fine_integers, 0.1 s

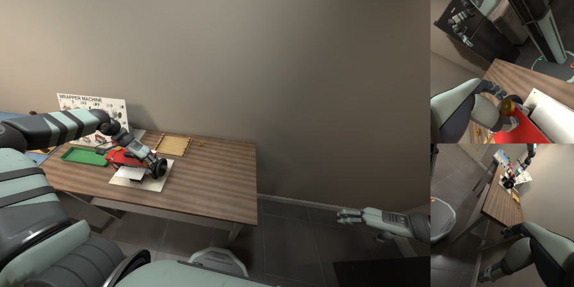R 299 -393 188, 0 0 -100, 42 91 0, 79, tips 13 -7 104, 20 85 106, 5 85 105, -9 34 55. L 424 377 151, 0 0 -100, 16 99 0, 45, tips 12 -10 104, 20 -68 105, 6 -68 106, -8 -34 55. Base. Camera 131 13 685, 65 12 -75, 18 -98 0
29938,-39311,18837,-6803,-30618,-19,7921,1295,-669,10417,2015,8502,10557,513,8522,10519,-852,3388,5508,42395,37700,15111,2552,31270,64,4534,1208,-1025,10440,1953,-6799,10516,567,-6839,10558,-842,-3358,5511,0,0,0

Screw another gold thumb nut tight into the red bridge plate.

29920,-39283,18859,-6806,-30625,-3,7935,1296,-705,10443,2044,8426,10529,517,8540,10521,-852,3403,5498,42371,37683,15058,-3031,31200,97,4462,1190,-1061,10436,1950,-6817,10517,570,-6810,10556,-841,-3357,5521,-4,-3,0
